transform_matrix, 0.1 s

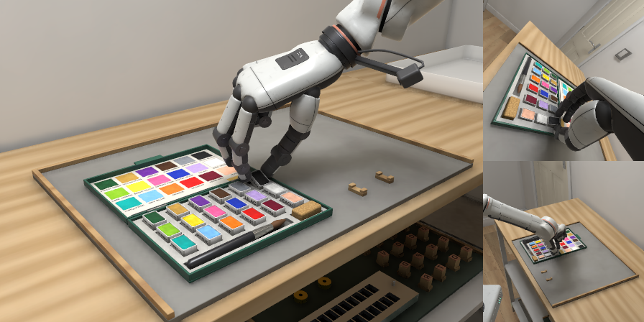R 455 318 44, 20 20 -96, -13 98 18, 17, tips 22 48 176, 34 87 179, 9 85 177, -14 60 84, -31 58 76. Base. Camera -175 458 339, 90 -17 -41, -19 -98 -1
matrix: -0.973 -0.126 0.195 0.455 -0.086 0.976 0.199 0.318 -0.216 0.177 -0.960 0.044; gripper: 0.017; thumb: 0.022 0.048 0.176; index: 0.034 0.087 0.179; middle: 0.009 0.085 0.177; ring: -0.014 0.060 0.084; little: -0.031 0.058 0.076
base: 0.000 0.000 0.000

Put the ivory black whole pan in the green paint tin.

matrix: -0.973 -0.126 0.196 0.455 -0.086 0.976 0.199 0.318 -0.216 0.177 -0.960 0.052; gripper: 0.024; thumb: 0.023 0.041 0.177; index: 0.034 0.088 0.179; ring: -0.014 0.059 0.085; little: -0.030 0.058 0.077
